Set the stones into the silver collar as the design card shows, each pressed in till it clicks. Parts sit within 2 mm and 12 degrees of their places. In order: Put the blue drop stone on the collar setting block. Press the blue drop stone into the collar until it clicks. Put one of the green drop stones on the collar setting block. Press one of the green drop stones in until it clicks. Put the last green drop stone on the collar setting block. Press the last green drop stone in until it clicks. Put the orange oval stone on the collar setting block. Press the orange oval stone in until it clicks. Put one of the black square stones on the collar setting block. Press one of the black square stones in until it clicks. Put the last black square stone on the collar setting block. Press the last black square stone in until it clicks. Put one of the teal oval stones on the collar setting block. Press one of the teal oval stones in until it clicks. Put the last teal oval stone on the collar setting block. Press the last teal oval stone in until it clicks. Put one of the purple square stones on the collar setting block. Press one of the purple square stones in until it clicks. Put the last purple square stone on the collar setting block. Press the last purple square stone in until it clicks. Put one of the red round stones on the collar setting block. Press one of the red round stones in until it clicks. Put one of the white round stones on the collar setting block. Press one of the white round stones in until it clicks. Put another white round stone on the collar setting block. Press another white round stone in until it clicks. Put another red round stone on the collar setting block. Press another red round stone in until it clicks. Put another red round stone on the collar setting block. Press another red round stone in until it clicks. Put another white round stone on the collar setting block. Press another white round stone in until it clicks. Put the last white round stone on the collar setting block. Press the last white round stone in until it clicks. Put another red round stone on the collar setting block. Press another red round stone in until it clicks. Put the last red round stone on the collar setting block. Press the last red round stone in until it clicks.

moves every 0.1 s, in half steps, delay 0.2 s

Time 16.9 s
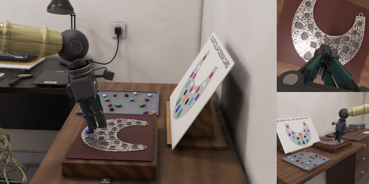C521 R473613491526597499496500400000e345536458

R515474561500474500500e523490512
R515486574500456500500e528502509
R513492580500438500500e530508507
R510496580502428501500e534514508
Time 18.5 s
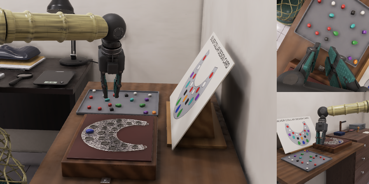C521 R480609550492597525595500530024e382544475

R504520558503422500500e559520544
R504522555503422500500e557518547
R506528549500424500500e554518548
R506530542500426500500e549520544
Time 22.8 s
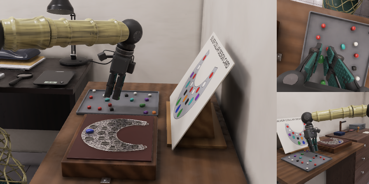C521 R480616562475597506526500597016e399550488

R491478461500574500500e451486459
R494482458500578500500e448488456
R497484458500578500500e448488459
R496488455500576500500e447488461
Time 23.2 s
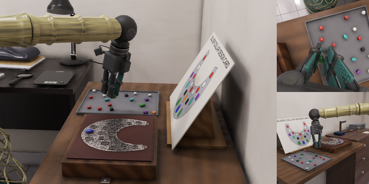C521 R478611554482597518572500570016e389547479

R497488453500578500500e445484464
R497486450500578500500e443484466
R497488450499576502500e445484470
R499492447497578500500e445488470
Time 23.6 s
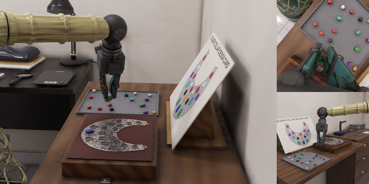C521 R477609543495596526598500519016e377544471

R499494444498578499500
R498494442498578499500
R497494440500578500500
R497496440499578502500e453484483
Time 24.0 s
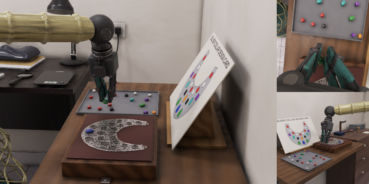C521 R477608531510597524593500462016e365541465

R495498436497578500500e456486485
R493500435497578500500e458482489
R492500434500578500500e463480493
R490504436500578500500e468480496
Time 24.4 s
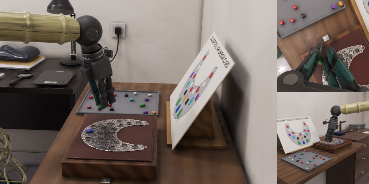C521 R476608518521597515556500417016e355537462

R490506436497576500500e474482498
R489510444497562500500
R491514456499546502500
R493516472499528502500
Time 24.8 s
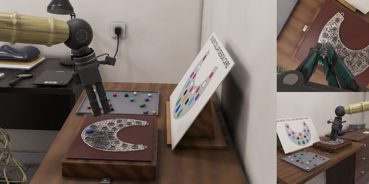C521 R474609504526597502507501400016e349534461

R496518485
R498516496498502499500
R500510500
R499504502
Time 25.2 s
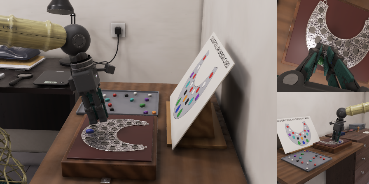C521 R473613500526597499494500400016e348534460

hold
hold
hold
R502502501500502500500
R502504501
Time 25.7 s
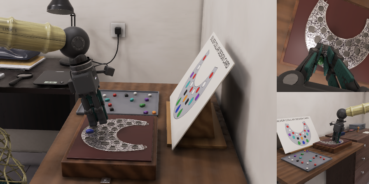C521 R473614500526597499494500400016e348534460

R502506501
R500504500
R500504500
R499506502
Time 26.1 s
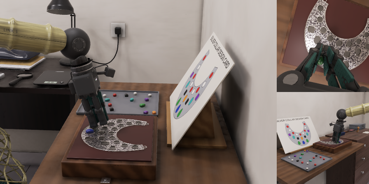C521 R473615500526597498493500400016e348534460

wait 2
R500502500
R500498500
R499496502
R500492503
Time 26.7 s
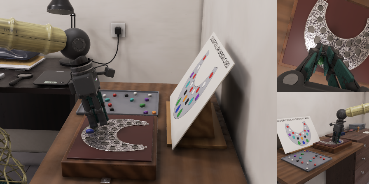C521 R473615500526597498493500400016e348534460

hold
hold
hold
R502500501
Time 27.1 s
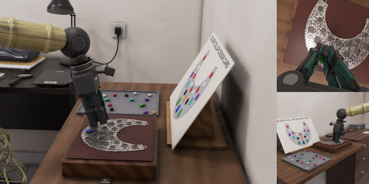C521 R473614500526597498493500400016e348534461

R504500501
hold
R502502501e501504498
R499506502e502508497
R499506502e501506498
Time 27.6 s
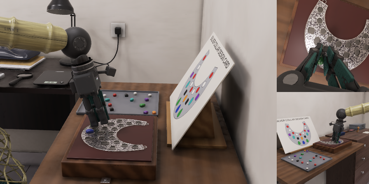C521 R474614500526597498493500400016e349534461

R500504500e503504500
R500502500
R500504500
hold
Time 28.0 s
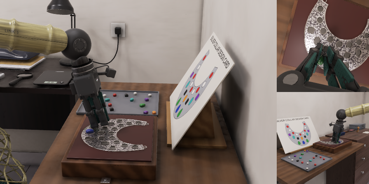C521 R474615500526597498493500400016e349535460

hold
R500500500
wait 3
R502500501500500500510
R502500501500500500506
hold
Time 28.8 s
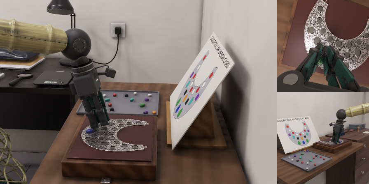C521 R474615500526597499493500400020e349535460

R499498502
R499496502
R502490501
R503486502
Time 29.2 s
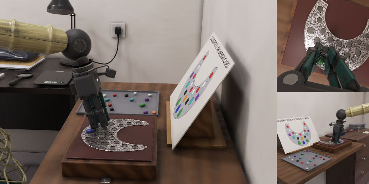C521 R474615500526597499493500400022e349535460

R506486502
R506492499
R503496500
hold
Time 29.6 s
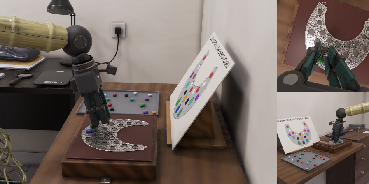C521 R475612500526597498493500400022e349534461

R500498503499500502478
hold
R502500501500500500500
hold
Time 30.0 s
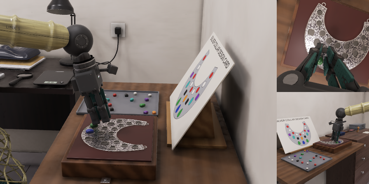C521 R475612500525597498493500400000e350533461

hold
R499504502
R499508502
R499512502
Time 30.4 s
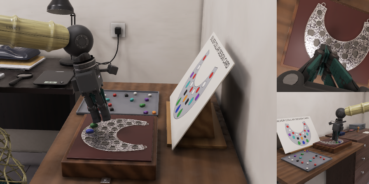C521 R475613500526597498493500400000e350533461

R500512500
R500514500
R500518500
hold
